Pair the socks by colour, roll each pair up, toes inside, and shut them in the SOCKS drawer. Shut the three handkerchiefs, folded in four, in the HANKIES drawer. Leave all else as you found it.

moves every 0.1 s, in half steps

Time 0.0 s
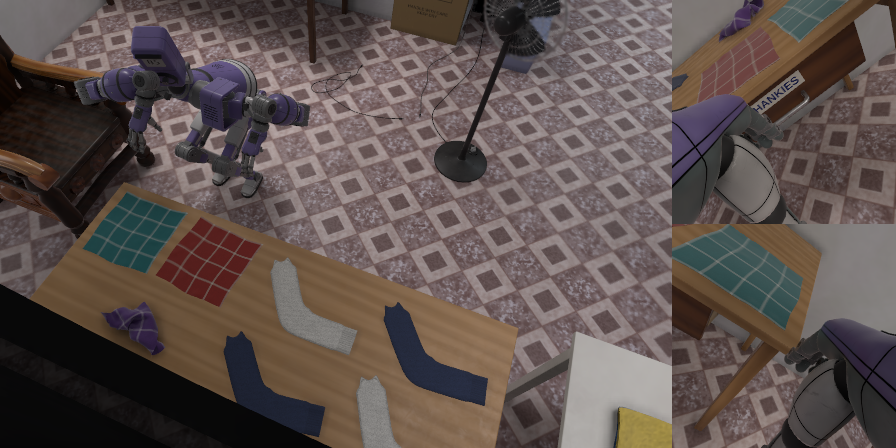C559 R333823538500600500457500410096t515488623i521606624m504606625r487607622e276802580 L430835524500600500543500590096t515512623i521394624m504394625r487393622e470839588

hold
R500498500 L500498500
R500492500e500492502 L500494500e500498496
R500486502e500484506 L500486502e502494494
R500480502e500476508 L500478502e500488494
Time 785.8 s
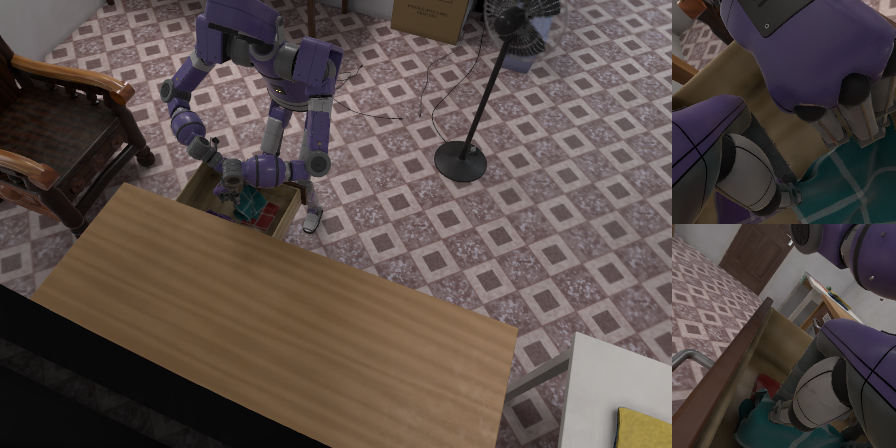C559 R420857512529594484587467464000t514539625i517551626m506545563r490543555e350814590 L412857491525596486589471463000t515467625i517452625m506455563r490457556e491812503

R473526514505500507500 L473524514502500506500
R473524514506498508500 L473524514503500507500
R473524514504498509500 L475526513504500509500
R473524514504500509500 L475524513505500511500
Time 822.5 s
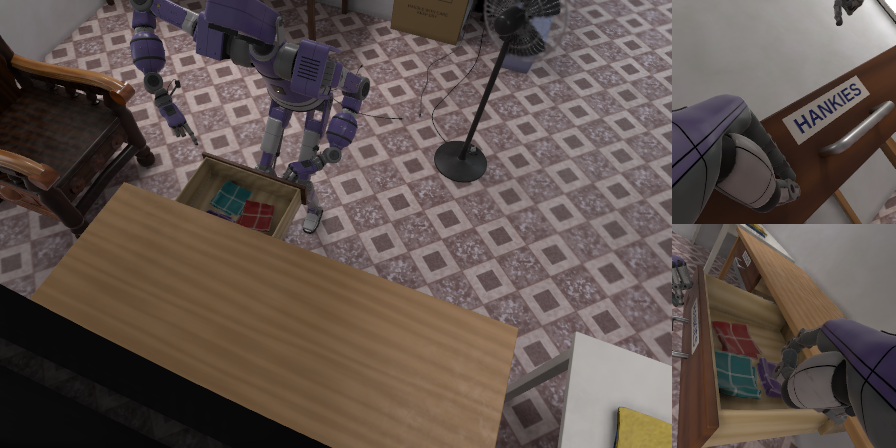C559 R365827545515597479555474421000t533578594i529610621m506541564r490538559e337744632 L458868523437567461557574535000t515462624i517449625m506457574r490460566e529814602

L497500493
L497500493t501495498i501505498m500500499r500500499
L496500491m500500497r500500497
L493500490
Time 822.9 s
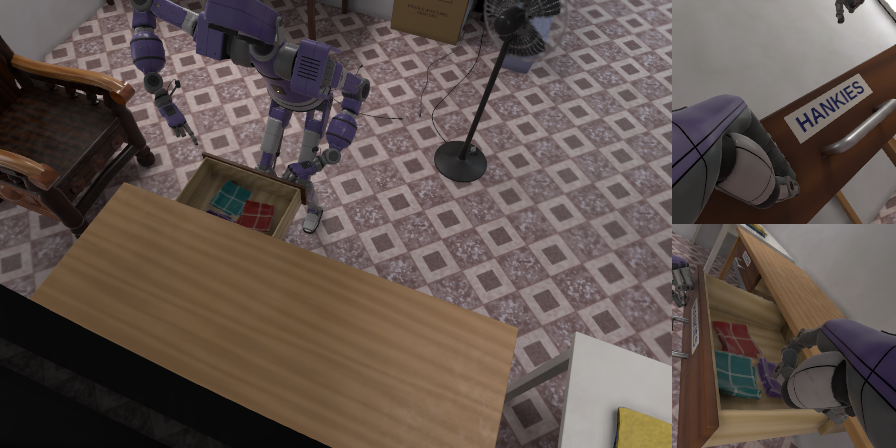C559 R365827545515597479555474421000t533578594i529610621m506541564r490538559e337744632 L457868521437567461557574535000t515460624i517449625m506457573r490460565e529815601

L495500487m501500497r500500497
L495502487m501500497r500499498
L494502485
L492500482500498500500
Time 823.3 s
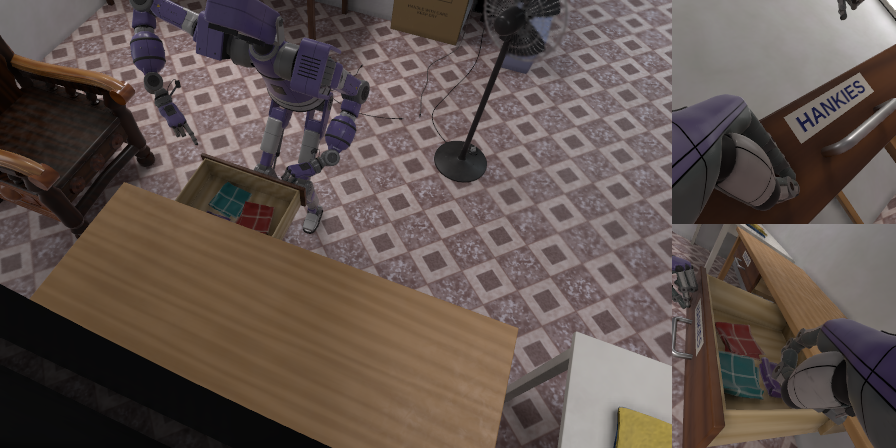C559 R365827545515597479555474421000t533578594i529610621m506541564r490538559e337744632 L456868519437567461557574535000t515460624i517449625m507457569r490459561e529816599

L491500478
L490500476501498502500t500496499
L489500474501498502500
L488502471500498500500i500504499
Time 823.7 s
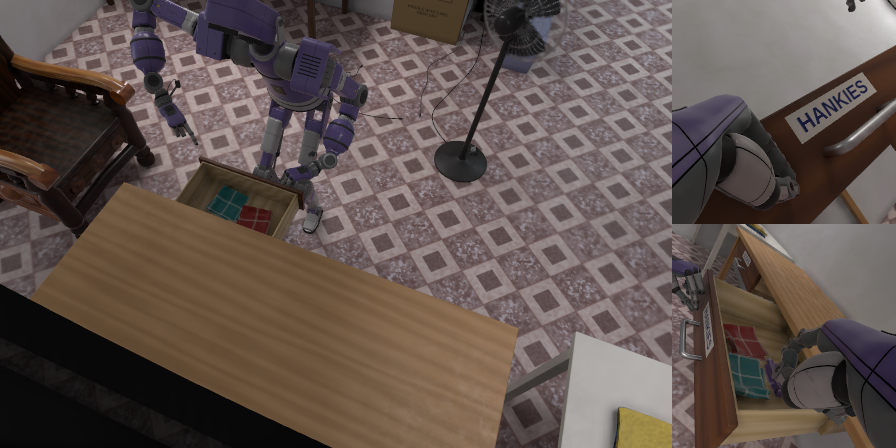C559 R365827545515597479555474421000t533578594i529610621m506541564r490538559e337744632 L454868514437566459556575536000t515460624i517449625m507457569r490459561e527819597

L486502467500496500500i501504499e499514472
L484500463i501504499e498516470
L483500459500496500500e494518470
L482500458500496500500
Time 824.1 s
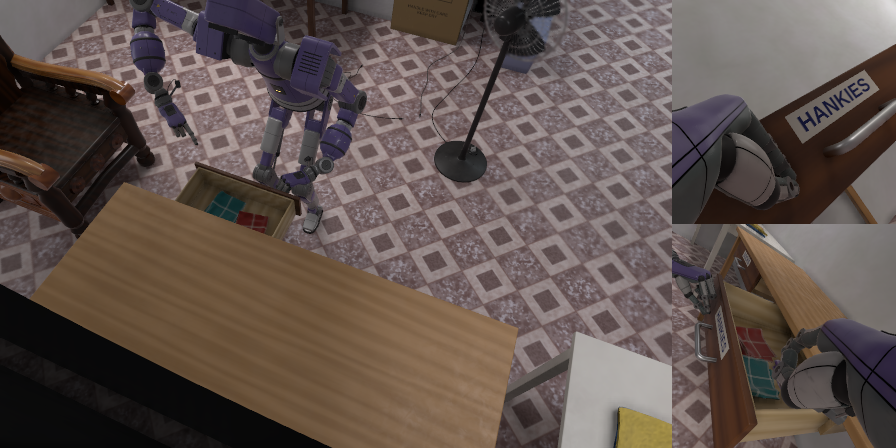C559 R365827545515597479555474421000t533578594i529610621m506541564r490538559e337744632 L450868506438566457554575537000t515460624i517449625m507457568r490459561e526822591

L483500455500496500500
L480500452501494502500
L480500452501494502500t500497499
L480500452500496500500
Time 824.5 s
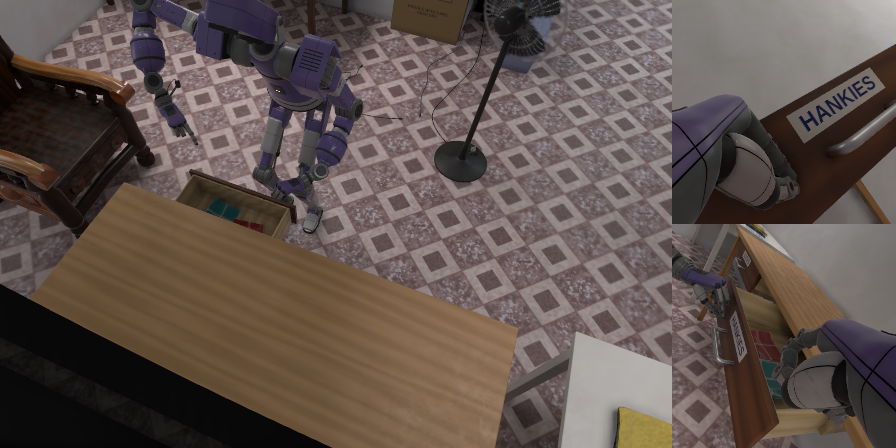C559 R365827545515597479555474421000t533578594i529610621m506541564r490538559e337744632 L446868497439565454552576539000t515460624i517449625m507457568r490459561e522827585

L480502452500496500500
L480502452500496500500i500503499
L481500454500494500500e486516462
L481500454501494502500e486514462
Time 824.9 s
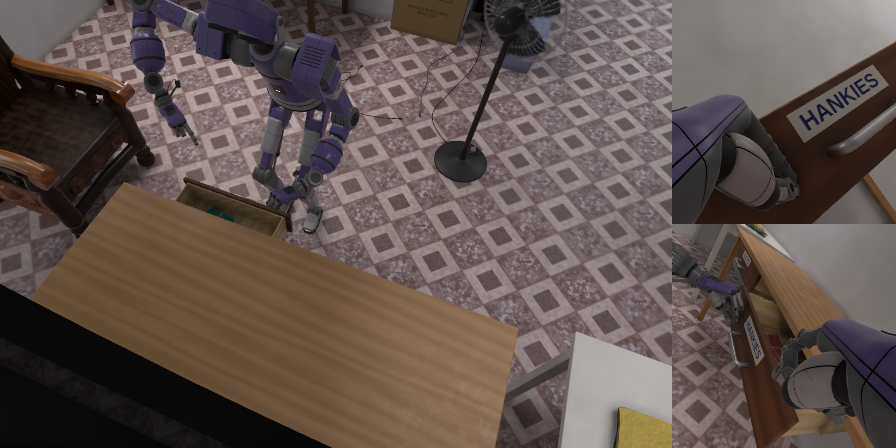C559 R365827545515597479555474421000t533578594i529610621m506541564r490538559e337744632 L442868486441565452550576540000t515461625i517450625m507457568r490459561e518831577

L482500453t501496498i501501499
L483500455r500500499
L482500458
L484500461i500501500
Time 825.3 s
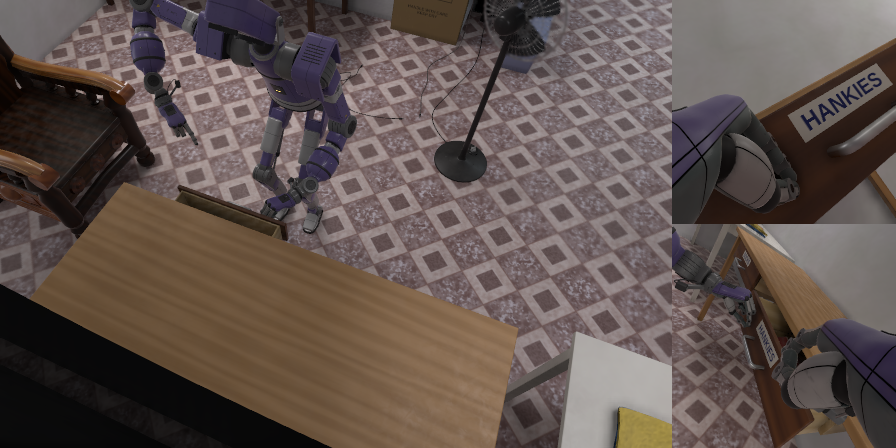C559 R365827545515597479555474421000t533578594i529610621m506541564r490538559e337744632 L438868477441564451549577541000t515461624i518450624m507457568r490459560e515833568

L484500463
L485502465
L487502469t500496499
L488500472
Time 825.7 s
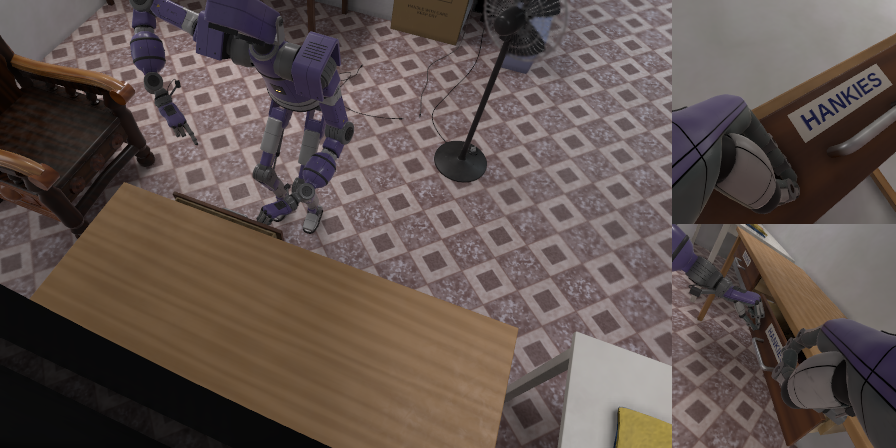C559 R365827545515597479555474421000t533578594i529610621m506541564r490538559e337744632 L435868469441564451549577541000t515462624i518451625m507457568r490459560e513834561

L490500476t500497499
L491500480
L491500484
L492500486e496500484
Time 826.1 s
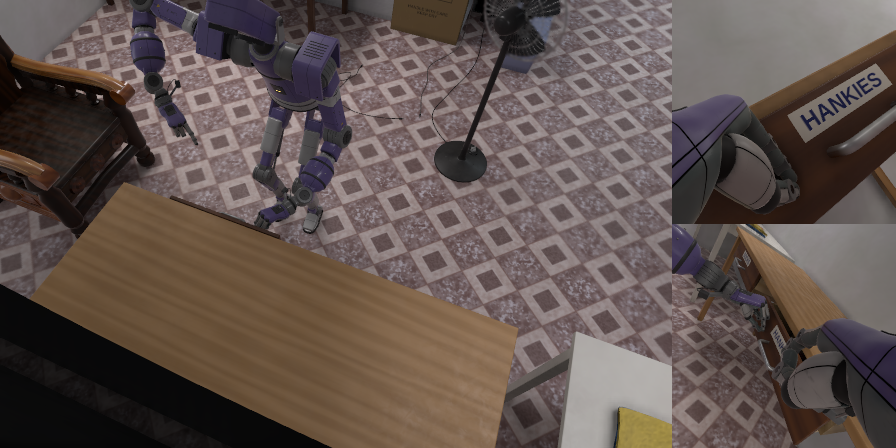C559 R365827545515597479555474421000t533578594i529610621m506541564r490538559e337744632 L434868465441564451549577541000t515462624i518451625m507457568r490459560e511835557

L495500487e498500486
L495500489e496500491
Le498500494
Li500499500
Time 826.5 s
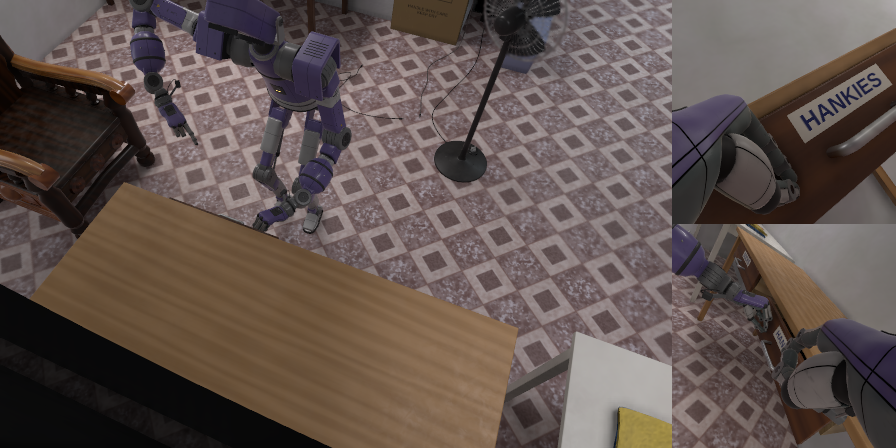C559 R365827545515597479555474421000t533578594i529610621m506541564r490538559e337744632 L433868463441564451549577541000t515462624i518451625m507457568r490459560e510835555

hold
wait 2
L498500496
L498500494
L498500494
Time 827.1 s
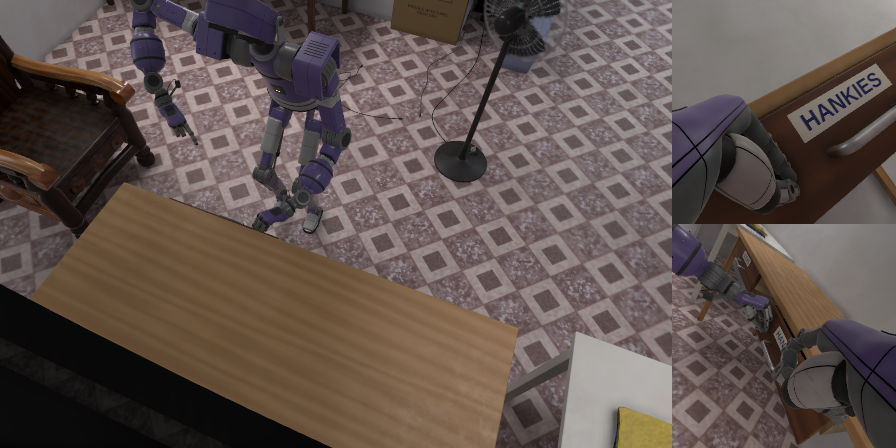C559 R365827545515597479555474421000t533578594i529610621m506541564r490538559e337744632 L432868463441564451549577541000t515462624i518450624m507457568r490459560e510835554

L498500494
L497500493
L497500493
L498500494
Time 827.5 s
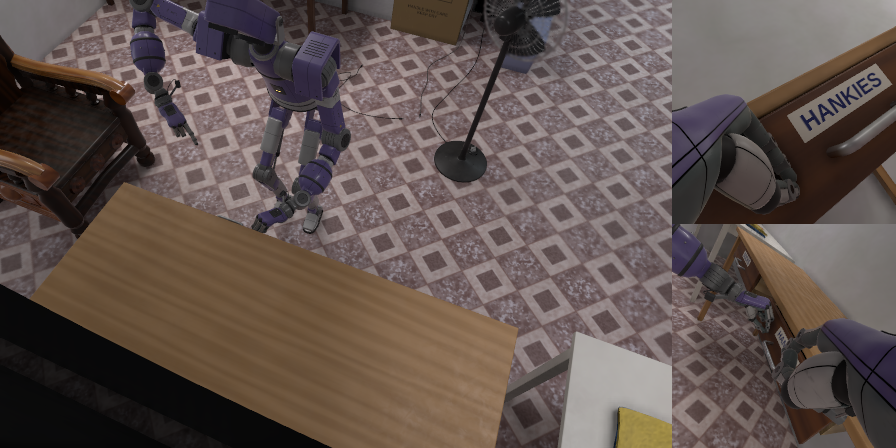C559 R365827545515597479555474421000t533578594i529610621m506541564r490538559e337744632 L432868461441564451549577541000t515462624i518450624m507457568r490459560e509835553

L498500494
L498500494
L497500493
L497500493
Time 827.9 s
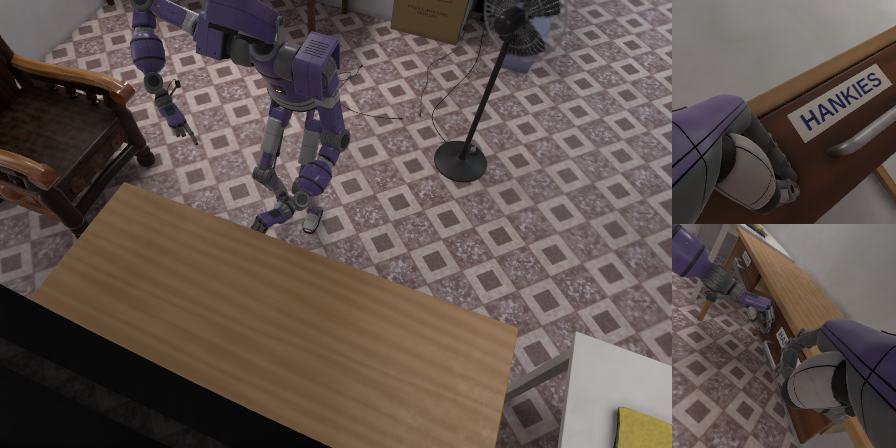C559 R365827545515597479555474421000t533578594i529610621m506541564r490538559e337744632 L432868460441564451549577541000t515462624i518450624m507457568r490459560e509835552

L498500494
L498500494
L498500494
L498500494
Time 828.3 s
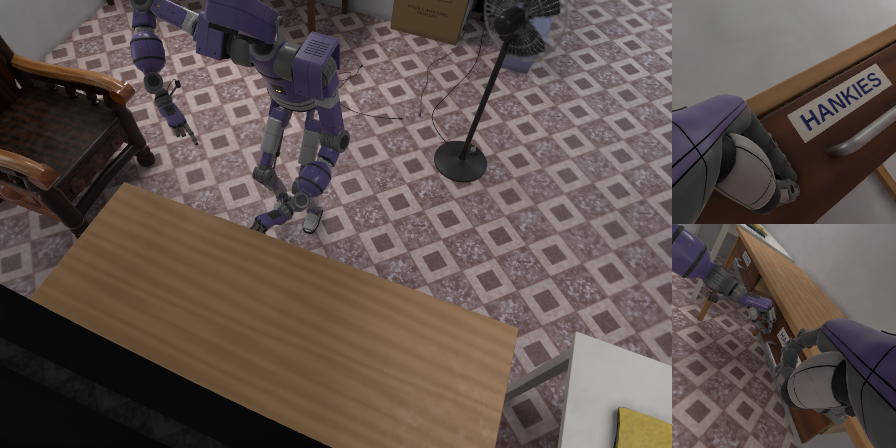C559 R365827545515597479555474421000t533578594i529610621m506541564r490538559e337744632 L431868459441564451549577541000t515462624i518450624m507457568r490459560e508835551

L498500494
L498500494
L498500494
L498500494
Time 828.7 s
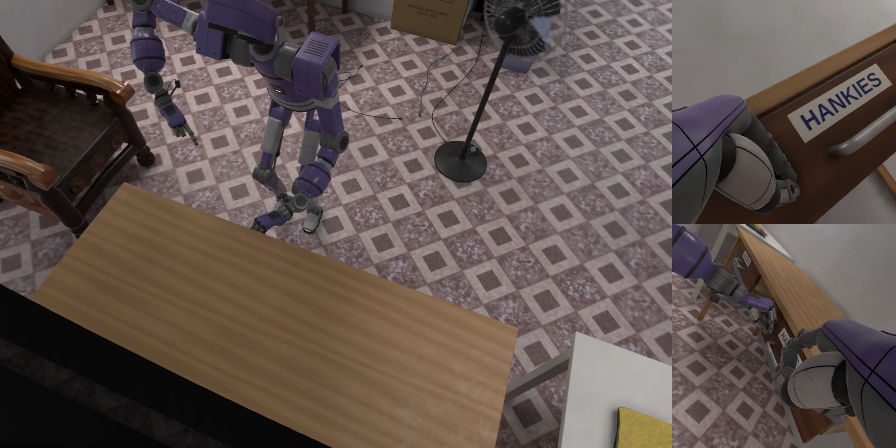C559 R365827545515597479555474421000t533578594i529610621m506541564r490538559e337744632 L431868458441564451549577541000t515462624i518450624m507457568r490459560e508835550

hold
L497500497
L496500495
hold
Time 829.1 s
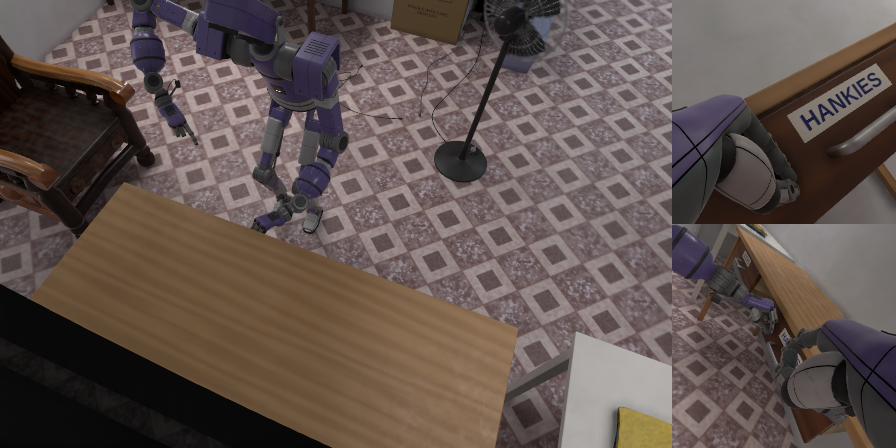C559 R365827545515597479555474421000t533578594i529610621m506541564r490538559e337744632 L430868457441564451549577541000t515462624i518450624m507457568r490459560e507835550

L498500496
L498500496
L498500496
L497500497
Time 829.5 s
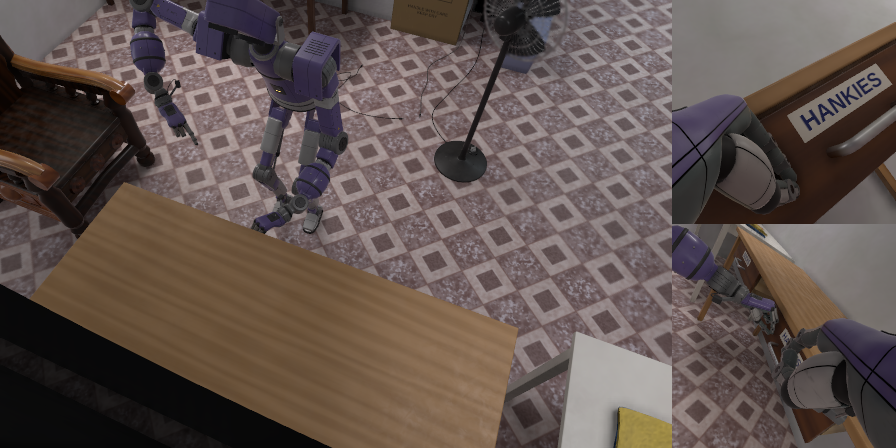C559 R365827545515597479555474421000t533578594i529610621m506541564r490538559e337744632 L430868457441564451549577541000t515462624i518450624m507457568r490459560e507835549

L497500497
L498500496
L498500496
L498500494
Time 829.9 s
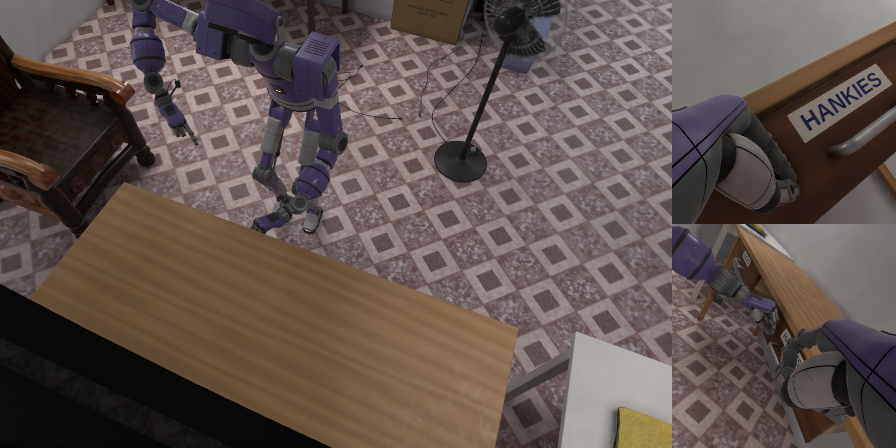C559 R365827545515597479555474421000t533578594i529610621m506541564r490538559e337744632 L430868456441564451549577541000t515462624i518450624m507457568r490459560e506835548

hold
L498500494
hold
L497502493t500497499
hold
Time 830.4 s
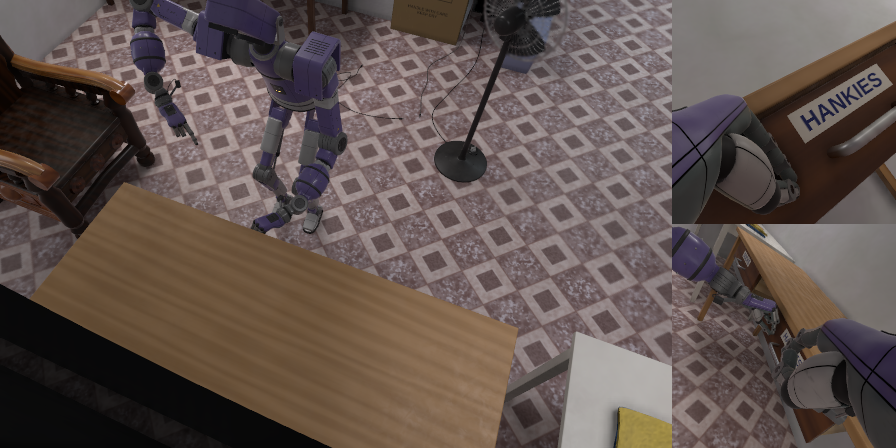C559 R365827545515597479555474421000t533578594i529610621m506541564r490538559e337744632 L430868456441564451549577541000t515462624i518451624m507457568r490459560e506835548

L500502500
Li500498501
hold
L499500498
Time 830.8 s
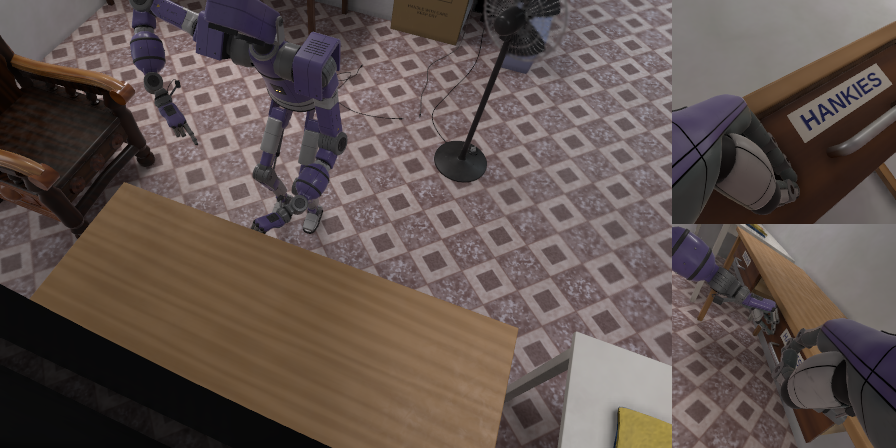C559 R365827545515597479555474421000t533578594i529610621m506541564r490538559e337744632 L430868456441564451549577541000t515462624i518451624m507457568r490459560e506835548

hold
hold
L502500506t500499499i500497501r500500501
L506500515t499516502i498480504m500500502r500500502
L511500526t500537503i497456502m499500504r500501504
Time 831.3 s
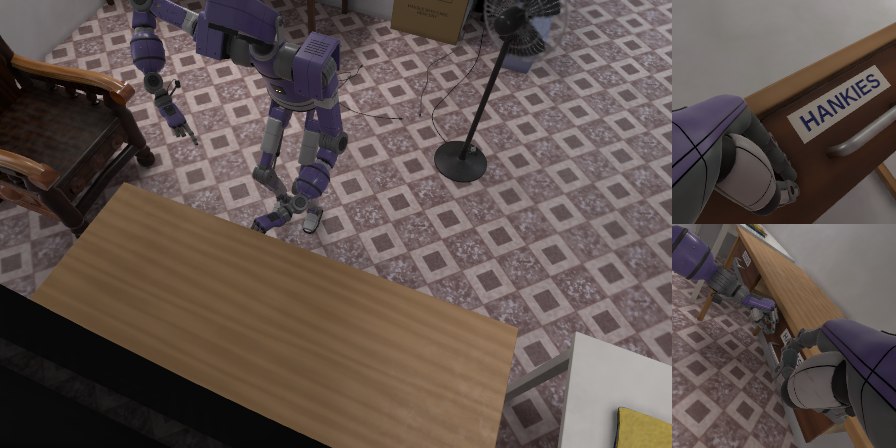C559 R365827545515597479555474421000t533578594i529610621m506541564r490538559e337744632 L430868457441564451549577541000t514465624i518444626m507457569r490459561e507835550

L517500534t500546499i498451497m499500505r500501505
L518496538t501536495i499454492
L518494538i500466489
L519498540t500507498i500486495m500500501
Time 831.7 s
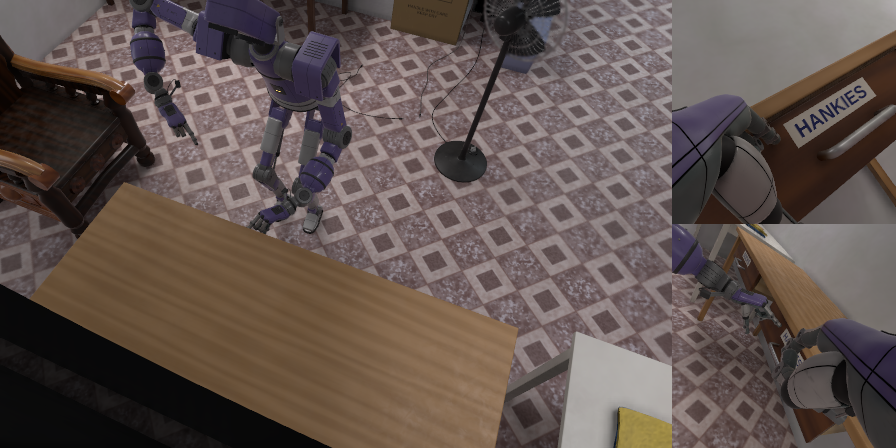C559 R365827545515597479555474421000t533578594i529610621m506541564r490538559e337744632 L434868465441564451549576541072t515512623i516393623m506457574r490460566e511835558

L520496537i500499499
L518494533501502497500i500504502
L519492529502504495500i500504502e546486511
L524488527504506494500e560480498
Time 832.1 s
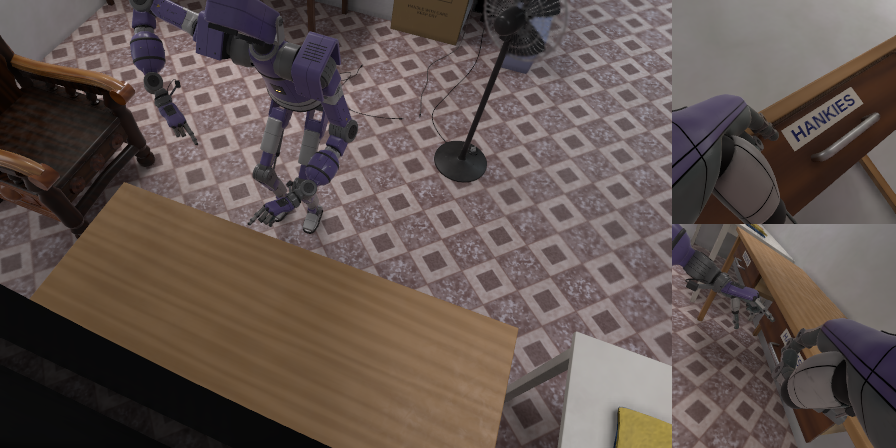C559 R365827545515597479555474421000t533578594i529610621m506541564r490538559e337744632 L439866473442566453552575541074t515514622i516392623m506457574r490460566e518833563

L527484523506506493500t501499501e567474489
L528478521505506491500i499501500
L529474518505506491500
L532472515506508493500i500499500
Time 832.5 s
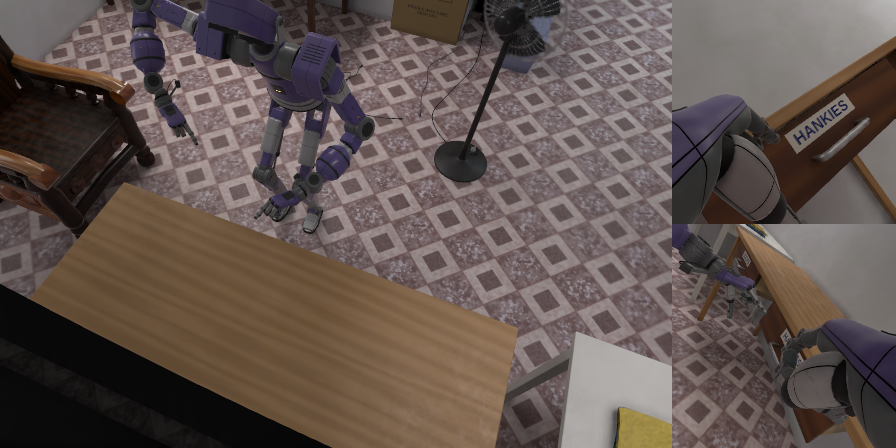C559 R365827545515597479555474421000t533578594i529610621m506541564r490538559e337744632 L445862478444572458558570542071t516513623i515397625m506457574r490460566e534825559

L534470514506508493500
L536468513505508491500t499499500
L536468513505506491500
L535466511506506493500
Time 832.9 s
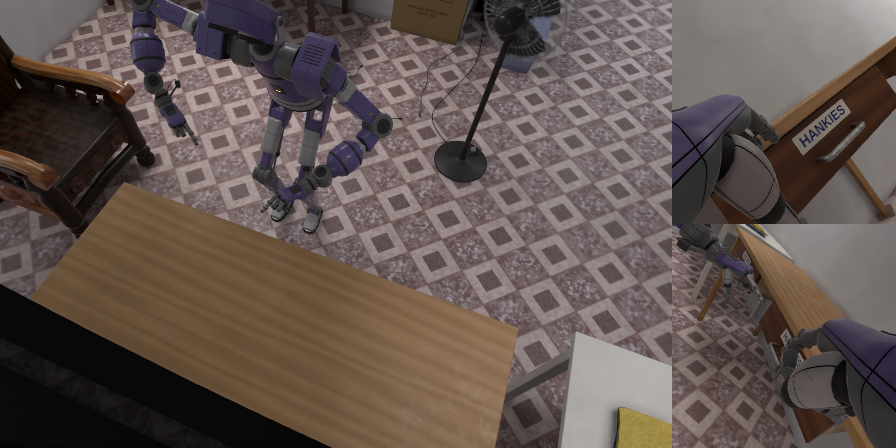C559 R365827545515597479555474421000t533578594i529610621m506541564r490538559e337744632 L453855481447577464564564541071t515512623i515394624m506457574r490460566e550813551

L535466511505508491500
L533468512507508491500
L533470510507506491500
L531468511505508491500
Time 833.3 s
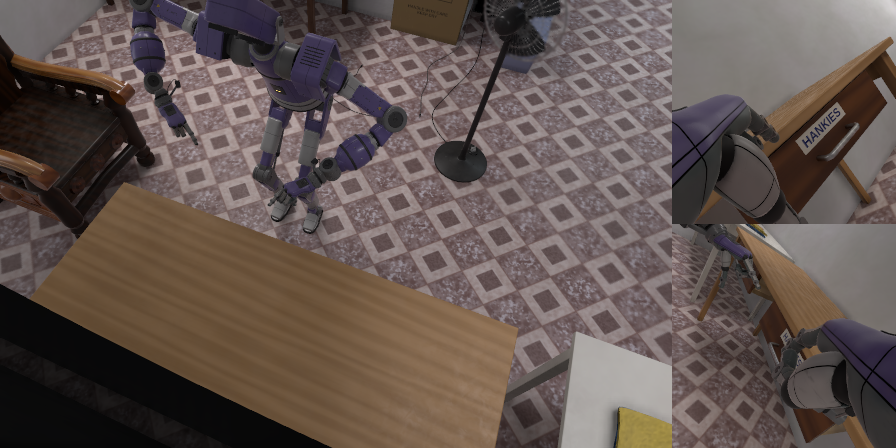C559 R365827545515597479555474421000t533578594i529610621m506541564r490538559e337744632 L461848484450582471571558541071t515512623i515394624m506457574r490460566e561796544

L531470513504508490500
L531470513506508489500
L529470512506510489500
L526472511506510489500
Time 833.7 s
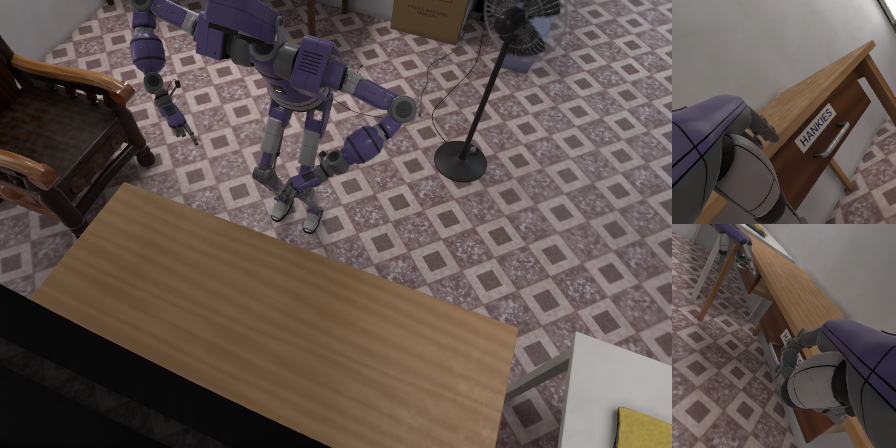C559 R365827545515597479555474421000t533578594i529610621m506541564r490538559e337744632 L468842487456587477578550538071t515512623i515394624m506457574r490460566e566780539

L525472509504508490500
L523474508504506490500
L518478507505506491500
L516482506503506492500
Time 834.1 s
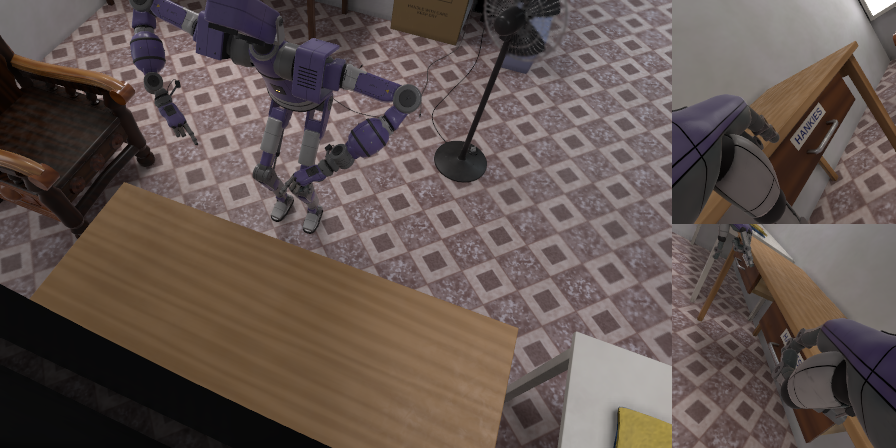C559 R365827545515597479555474421000t533578594i529610621m506541564r490538559e337744632 L473836489461590483583543536071t515512623i515394624m506457574r490460566e568767536

L516478506503506492500
L517476508503506492500e504476516
L519478505503506492500e509492527
L518480501503504492500e506498526
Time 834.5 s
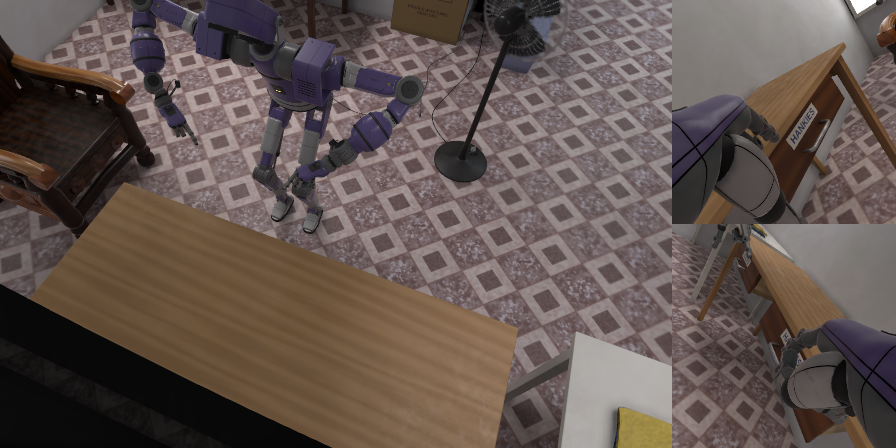C559 R365827545515597479555474421000t533578594i529610621m506541564r490538559e337744632 L477831491466593486587537532071t515512623i515394624m506457574r490460566e570761539

L512488503504504494500
L506494500501502497500
hold
L500500500
hold
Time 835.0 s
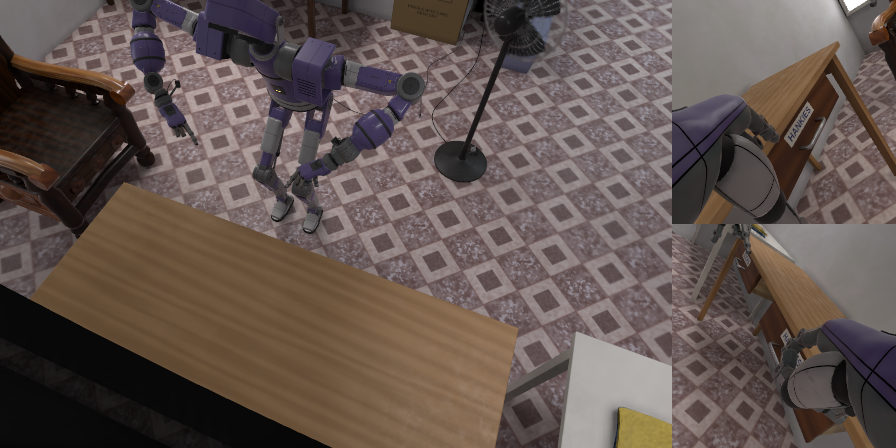C559 R365827545515597479555474421000t533578594i529610621m506541564r490538559e337744632 L478830491468594488589534531071t515512623i515394624m506457574r490460566e570761541

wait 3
Rt500499501
Rt499489513i498500501m500498509r500499503
Rt495465527i495498502m499505535r500496520
Rt489430529i493496502m499531554r499520554
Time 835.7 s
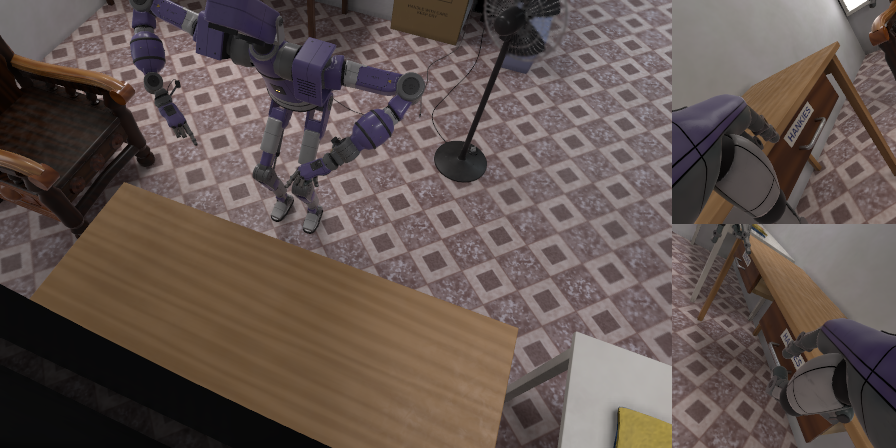C559 R365827545515597479555474421003t530556615i525609623m505540588r490533573e337744632 L478830491468594488589534531071t515512623i515394624m506457574r490460566e570761541

Rt487431517m499565548r498556558
Rt487446502i497498501m499559525r498570536
Rt492472496r499544509
Rm500512499r500518498
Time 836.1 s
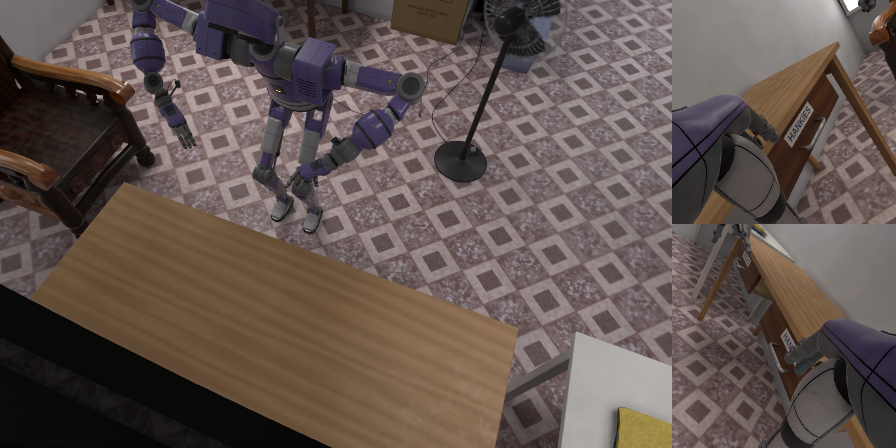C559 R365827545515597479555474421096t516490624i521606624m504604626r488600623e337744632 L478830491468594488589534531071t515512623i515394624m506457574r490460566e570761541

Rm500504499r500508499
hold
hold
hold
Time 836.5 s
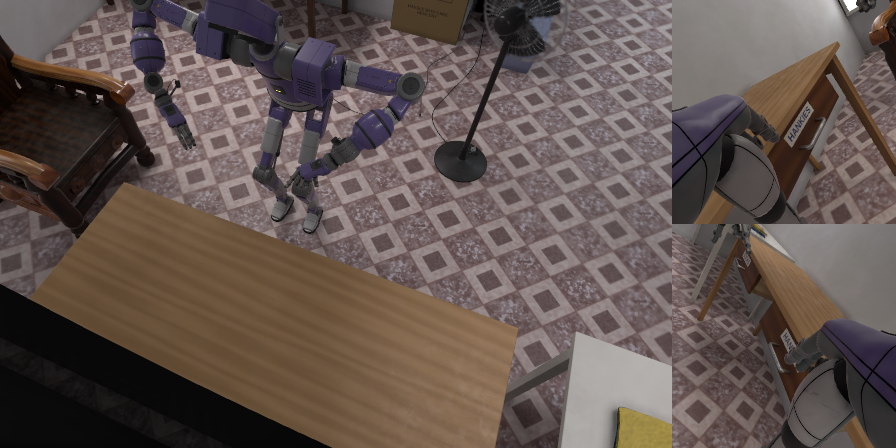C559 R365827545515597479555474421096t516488623i521606624m504607625r488607622e337744632 L478830491468594488589534531071t515512623i515394624m506457574r490460566e570761541

hold
hold
hold
hold
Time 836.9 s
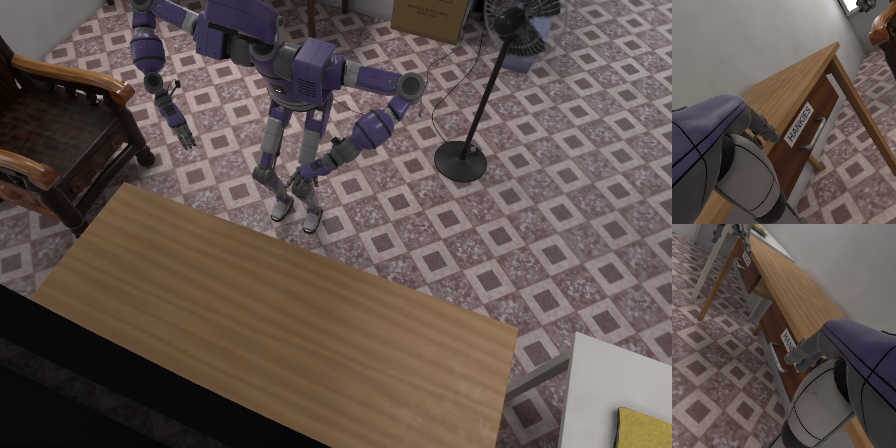C559 R365827545515597479555474421096t516488623i521606624m504607625r488607622e337744632 L478830491468594488589534531071t515512623i515394624m506457574r490460566e570761541

hold
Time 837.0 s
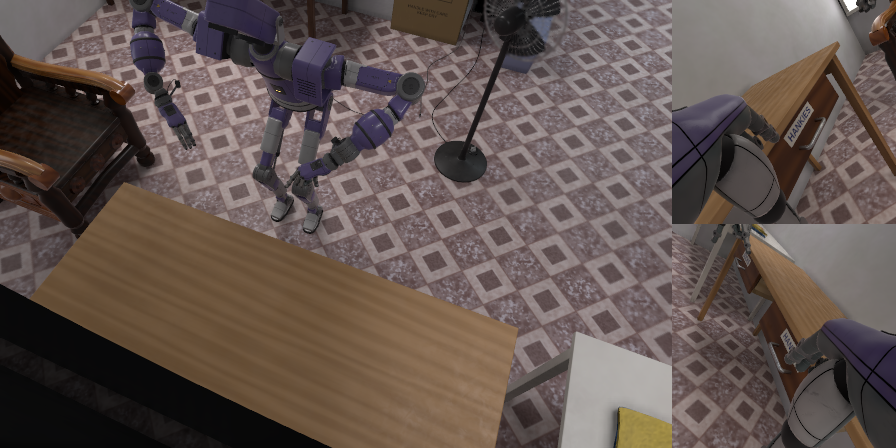C559 R365827545515597479555474421096t516488623i521606624m504607625r488607622e337744632 L478830491468594488589534531071t515512623i515394624m506457574r490460566e570761541

hold
hold
hold
hold
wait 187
done
